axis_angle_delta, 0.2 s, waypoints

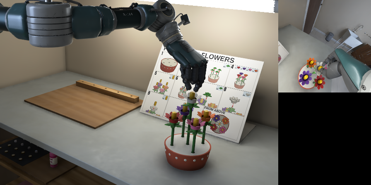R 203 -796 242, 9 -7 -99, -43 -90 2, 1, tips 15 34 124, 16 57 125, 6 43 74, -10 40 66, -21 39 59. Base. Camera -699 -898 543, 90 26 -34, 29 -96 3

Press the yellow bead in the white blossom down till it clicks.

position: 0.0 0.1 -1.0; gripper: 0.0; thumb: 0.0 0.4 0.0; index: 0.1 -0.6 0.0; middle: 0.0 0.0 0.0; ring: 0.0 -0.1 0.0; little: 0.0 0.0 0.0
base: 0.0 -0.1 0.0
